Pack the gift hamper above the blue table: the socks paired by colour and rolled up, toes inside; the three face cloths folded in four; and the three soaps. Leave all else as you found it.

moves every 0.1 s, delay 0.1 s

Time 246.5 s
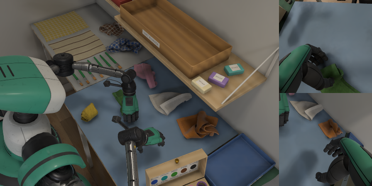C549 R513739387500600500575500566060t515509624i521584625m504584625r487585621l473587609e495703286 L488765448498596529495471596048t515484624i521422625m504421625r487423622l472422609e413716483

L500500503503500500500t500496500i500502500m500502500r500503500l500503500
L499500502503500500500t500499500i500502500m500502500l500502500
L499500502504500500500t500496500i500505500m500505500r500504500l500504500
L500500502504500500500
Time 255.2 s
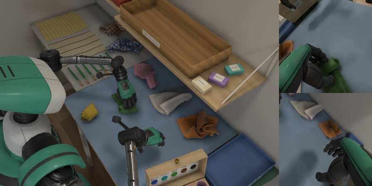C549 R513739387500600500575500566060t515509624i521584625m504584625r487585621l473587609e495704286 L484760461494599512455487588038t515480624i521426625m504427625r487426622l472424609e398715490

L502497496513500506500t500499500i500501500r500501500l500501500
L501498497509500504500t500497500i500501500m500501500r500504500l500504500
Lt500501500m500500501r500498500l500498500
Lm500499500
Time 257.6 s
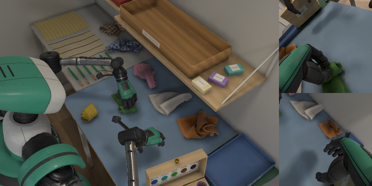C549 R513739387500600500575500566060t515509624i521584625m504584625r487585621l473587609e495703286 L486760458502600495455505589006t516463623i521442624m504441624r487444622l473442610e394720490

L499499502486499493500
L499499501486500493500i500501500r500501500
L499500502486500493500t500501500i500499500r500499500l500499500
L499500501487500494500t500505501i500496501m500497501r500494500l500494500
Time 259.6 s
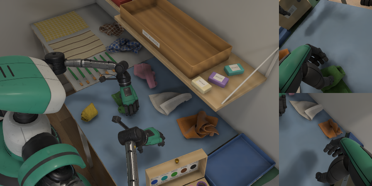C549 R513739387500600500575500566060t515509624i521584625m504584625r487585621l473587609e495703286 L487762453496599512464487592043t515482624i521424626m504424625r487423622l473421609e403717487

L501504497514500505500t500504500i500497500m500496500r500497500l500497500
L501504498513500505500t500502500m500498500e515490496
L501502499509500503500
L500501500
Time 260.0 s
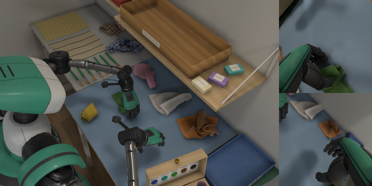C549 R513739387500600500575500566060t515509624i521584625m504584625r487585621l473587609e495704286 L487764453488595530466467588051t515486624i521421626m504420625r487420622l472418609e409714486

hold
hold
hold
L499500500501500501500t500498500i500501500m500501500r500505500l500505500
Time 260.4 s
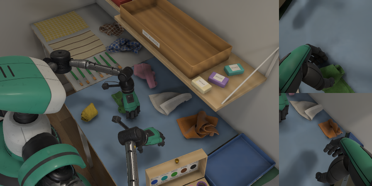C549 R513739387500600500575500566060t515509624i521584625m504584625r487585621l473587609e495704286 L487764453488594532466466588051t515486624i521420625m504420625r487420622l472418609e409714486

L498500501503500501500t500493500i500503500m500502500r500506500l500506500
L498500502504500501500t500495500i500505500m500505500r500504500l500503500
L498500503504500502500i500502500m500502500r500503500l500503500
L499500502505500502500t501494499i500504499m500503499r500504500l500504500
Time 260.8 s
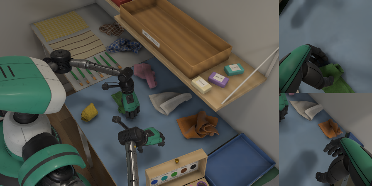C549 R513739387500600500575500566060t515509624i521584625m504584625r487585621l473587609e495704286 L487764454486592536466462586043t515481624i521424626m504423625r487425622l472423609e410713486

L499500502505500502500t500496500i500505500m500504500r500505500l500504500
L499500502506500502500t500496500m500505500l500503500
L499500502507500503500t500497500i500504500m500504500r500504500l500504500
L499501502508500503500t500497500i500505500m500505500
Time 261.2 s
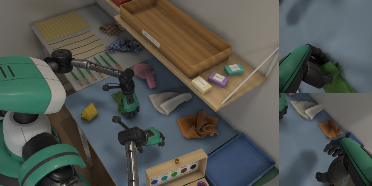C549 R513739387500600500575500566060t515509624i521584625m504584625r487585621l473587609e495704286 L486764455483589543468454583034t515477624i521429625m504428625r487430622l472427609e412712485

L499501502509500503500t500499500i500501500m500501500r500504500l500504500
L499501502510501504500t500495499i500503500m500501500r500503500l500504500
L500500502511500504500t500493498i500504499m500501499r500503500l500504500
Lt500494499
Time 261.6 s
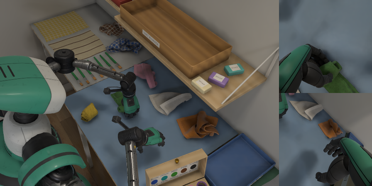C549 R513739387500600500575500566060t515509624i521584625m504584625r487585621l473587609e495704286 L486764456479582553471443577028t515474624i521432625m504431625r487434622l472432609e415710483

L499501501503500501500m500501500r500502500
Lt500498500l500501500
Lt500498500i500501500
Lt500498500i500502500m500501501r500501500l500501500
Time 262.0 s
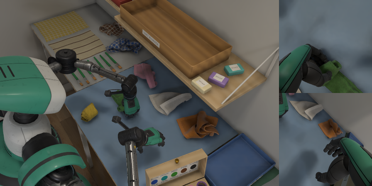C549 R513739387500600500575500566060t515509624i521584625m504584625r487585621l473587609e495704286 L485764456478578558472438573019t516469623i521435625m504433624r487436622l472435609e417710482

Lt500498500r500502500l500502500
Lt500498500i500502500m500501500
Lt500497500i500502500m500501500r500502500l500502500
Li500503500m500501500r500502500l500502500
Lt500497499m500502500
Lt500497499i500503499m500502500r500502500l500502500
L500500500t500497499m500502500r500502500
hold
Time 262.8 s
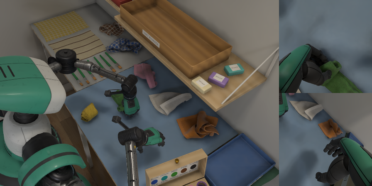C549 R513739387500600500575500566060t515509624i521584625m504584625r487585621l473587609e495704286 L485764457477578558472437573013t516466623i521439625m504437625r487441622l472439609e417710482

Li500502500
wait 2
Lt500497500m500501500r500501500l500501500
Li500503499
Lt500496499
Lm500502500r500502499l500501500
L500500500499500500500t500496499
L500498501497500499500t500496499
L499497502494499497500
L499495502490498496500i500503499
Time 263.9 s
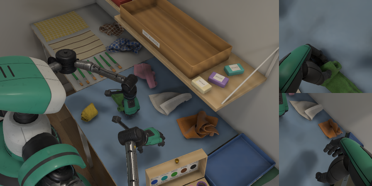C549 R513739387500600500575500566060t515509624i521584625m504584625r487585621l473587609e495704286 L486764456478579557472439574012t516465623i521439625m504438625r487443621l472441609e417710482

L498495503486498495500
L499494504485498494500
L499495504485497494500
L499495503486497494500
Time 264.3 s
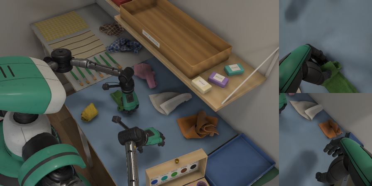C549 R513739387500600500575500566060t515509624i521584625m504584625r487585621l473587609e495704286 L485762457484591539465458583011t515465623i521439625m504438625r487443621l472441609e408713487

L498496503486498494500e481504507
L498497504486498494500e481504507
L498497504485498494500
L498498504485498494500
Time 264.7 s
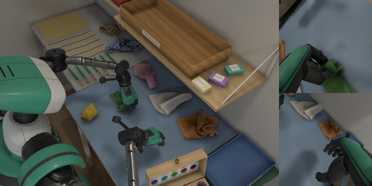C549 R513739387500600500575500566060t515509624i521584625m504584625r487585621l473587609e495704286 L485761458491598519459479589011t515465623i521439625m504438625r487443621l472441609e400715489

L498497504486498493500
L498498504486497493500
L498498504486497493500
L498499505486498493500
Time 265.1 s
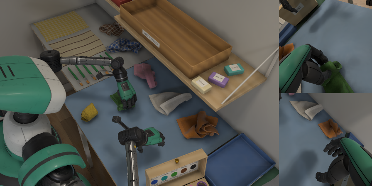C549 R513739387500600500575500566060t515509624i521584625m504584625r487585621l473587609e495703286 L485760459501600498455502589011t515465623i521439625m504438625r487443621l472441609e393719491

L498500504486498493500
L498500504486498493500
L498500504486498493500
L498500504486498493500
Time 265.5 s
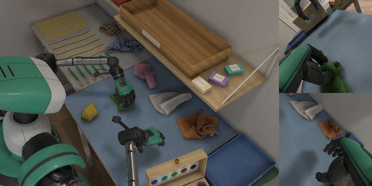C549 R513739387500600500575500566060t515509624i521584625m504584625r487585621l473587609e495703286 L484760460512597478454525585011t515465623i521439625m504438625r487443621l472441609e387724490

L498502504486498493500
L498502504486498492500
L498503504487497492500e489510496
L498503504487497492500e491510496
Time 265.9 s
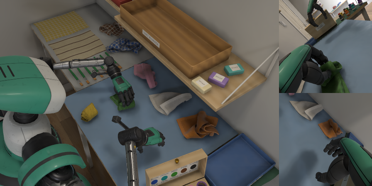C549 R513739387500600500575500566060t515509624i521584625m504584625r487585621l473587609e495703286 L484760461522590462455544578011t515465623i521439625m504438625r487443621l472441609e383728489

L497503504487498492500
L497505503486498492500
L498504503487498493500
L499504502489499494500
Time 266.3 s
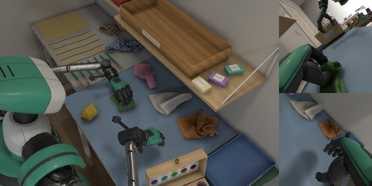C549 R513739387500600500575500566060t515509624i521584625m504584625r487585621l473587609e495704286 L483761462536575445460566564011t515465623i521440625m504438625r487443621l472441609e379735485

L499502502493499496500
L499502501496499498500
hold
hold
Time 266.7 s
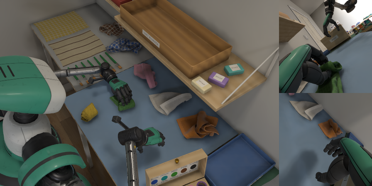C549 R513739387500600500575500566060t515509624i521584625m504584625r487585621l473587609e495703286 L483762463540568439462573557011t515465623i521440625m504438625r487443621l472441609e379737484

hold
hold
hold
hold
L500499500
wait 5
L500499500506501503500i499503500
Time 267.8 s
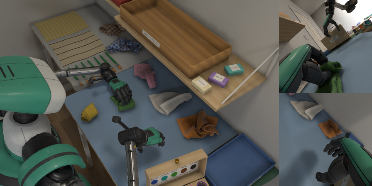C549 R513739387500600500575500566060t515509624i521584625m504584625r487585621l473587609e495703286 L483762463540568439462573557011t515465623i521440625m504438625r487443621l472441609e379737484

L499498501511501506500t500499500i499501500m500500499r500498500l500498500
L499497501513500508500t500505501i500497501m500497500r500493501l500493500
L498498502513500508500t500505501m500498500r500493500
L498498502512500508500t500510501i500492500m500493500r500490500l500491500e500484509
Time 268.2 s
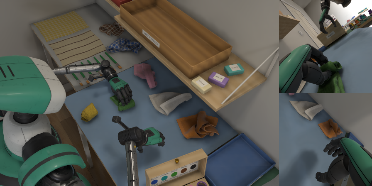C549 R513739387500600500575500566060t515509624i521584625m504584625r487585621l473587609e495703286 L483762463533580450457560567016t515467624i521438626m504436625r487439622l472437609e379732487

L498499503511500507500t500504500i500497500m500499500r500497500l500497500
L499498502511500507500t500507500i500494500m500495500r500494500l500493500
L499498502511500507500t500501500i500499500m500499500r500498500l500498500
L499498502512500507500t500506500i500494500m500494500r500493500l501493500
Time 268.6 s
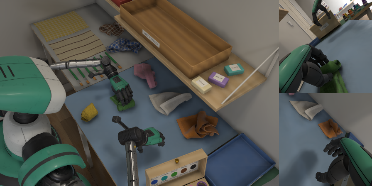C549 R513739387500600500575500566060t515509624i521584625m504584625r487585621l473587609e495704286 L482762465524590464451543576029t515475624i521431626m504431625r487431622l472429609e380726490

L499497501513500508500t500505500m500495500
L499496499514500508500l500496500
L500496498514500508500
L501496498514500509500
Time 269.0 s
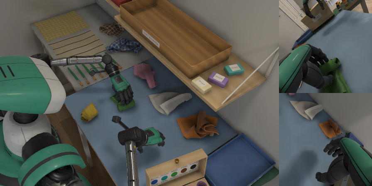C549 R513739387500600500575500566060t515509624i521584625m504584625r487585621l473587609e495704286 L481761466514597479447525581038t515480624i521427626m504426625r487426622l473424609e382723491

L502495498514500509500e515485502
L502495498514500509500e516485502
L502496497514500509500t500499500i500501500m500501500r500501500l500501500
L501497496514500509500
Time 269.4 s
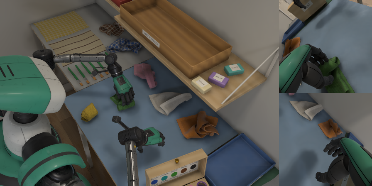C549 R513739387500600500575500566060t515509624i521584625m504584625r487585621l473587609e495703286 L481759466501600499446501584039t515480624i521426626m504426625r487426622l472424609e388717492

L502496497514500508500
L502496496514500508500
L502497496513500508500
L501498498508500505500
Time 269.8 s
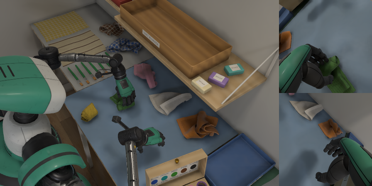C549 R513739387500600500575500566060t515509624i521584625m504584625r487585621l473587609e495704286 L482758465488597519447477582037t515479624i521427626m504427625r487427622l472424609e396713491

L501499499503500502500
hold
hold
hold
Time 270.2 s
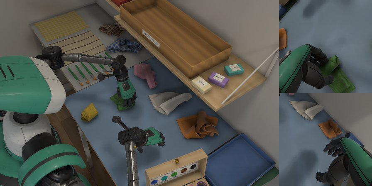C549 R513739387500600500575500566060t515509624i521584625m504584625r487585621l473587609e495703286 L482758465483595526448469580037t515479624i521427626m504427625r487427622l472425609e399712491

hold
Li500502500m500501500r500501500
L500500499502500502500t500498500r500505500l500506500
L501500498504500503500t501494499i500504499m500502499r500507500l500507500
L503500496506500504500t500495500i500504500m500505500r500503500l500503500
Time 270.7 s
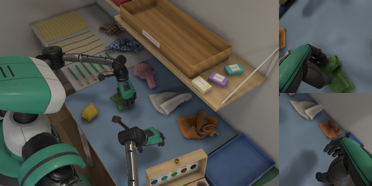C549 R513739387500600500575500566060t515509624i521584625m504584625r487585621l473587609e495703286 L482758464481594529449466579033t515477624i521430625m504428625r487431622l472429609e401711490

L503500495506500504500t500497500i500503500m500501500r500504500l500503500
L502500496505500503500t500500501i500501500m500501500r500502500
L501500497t500496500i500505500m500505500r500504500l500504500
L501501498498500499500m500504500
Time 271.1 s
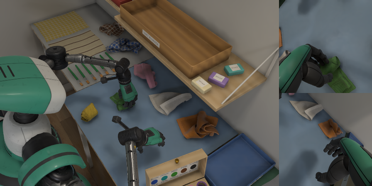C549 R513739387500600500575500566060t515509624i521584625m504584625r487585621l473587609e495703286 L483758463477591535451458576026t515474625i521433625m504432625r487435622l472433609e405710489

L500502499494500496500t500495500i500505500m500504500r500504500l500504500
L499501501491500494500t500496500i500503500m500505500
L499501501489500493500t500498499i500502499m500501500r500504500l500505500
L499501501487500492500t500493498i500505499m500502500r500505500l500505500
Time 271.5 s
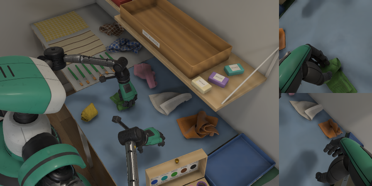C549 R513739387500600500575500566060t515509624i521584625m504584625r487585621l473587609e495703286 L483759463483595526448469580016t515469624i521438626m504437625r487439622l472436609e402712490

L498501502486500491500i500505499
L498501502486500491500e479507504
L498501502486500491500
L498501502486500492500t500498500m500501500r500501500l501501500
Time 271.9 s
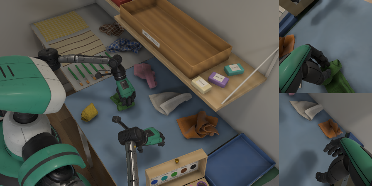C549 R513739387500600500575500566060t515509624i521584625m504584625r487585621l473587609e495703286 L483759463497600504446495584008t515463623i521443624m504438625r487443622l472441609e392716492

L498502503486500492500i500501500
L499501503486500491500t500498500i500502500m500502500r500501500l500501500
L499500502487500491500r500501500l500501500
L499500502487499492500t500501500i499500500r500499500l500499500
